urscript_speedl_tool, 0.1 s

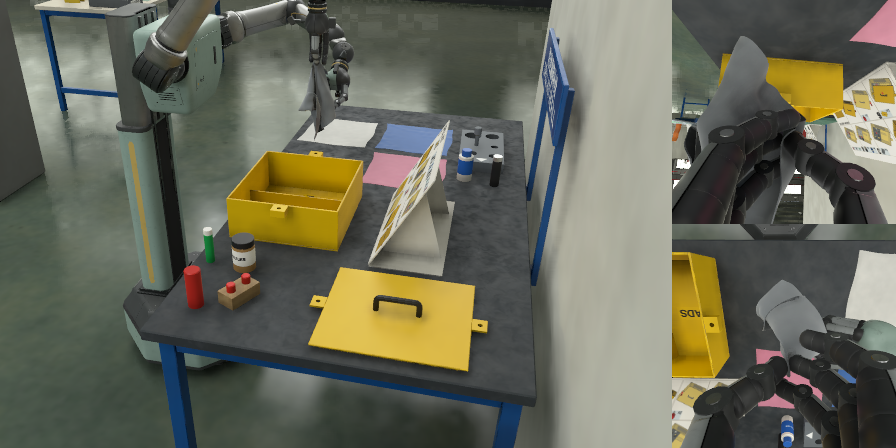R -55 544 2024, -1 100 -1, 15 1 99, 0, tips 0 -6 144, 23 22 146, 0 11 147, -23 -3 145. L -9 705 2056, -17 53 -83, 98 -1 -21, 0, tips 0 9 146, 23 3 145, 0 -8 148, -23 2 145. Base. Camera 912, 0 49 87, 100 -1 0

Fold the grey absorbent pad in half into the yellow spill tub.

speedl(in_tool([0.003, -0.015, 0.018, 0.01, 0.00, -0.61]), a=5) # right
rq_move(255) # right
set_thumb([0.000, 0.000, 0.000]) # right
set_index([0.000, 0.000, 0.000]) # right
set_middle([0.000, 0.000, 0.000]) # right
set_ring([0.000, 0.000, 0.000]) # right
speedl(in_tool([0.026, -0.020, -0.059, -0.01, 0.34, 0.01]), a=5) # left
rq_move(255) # left
set_thumb([0.000, 0.000, 0.000]) # left
set_index([0.000, 0.000, 0.000]) # left
set_middle([0.000, 0.000, 0.000]) # left
set_ring([0.000, 0.000, 0.000]) # left
set_base([0.000, 0.000, 0.00])
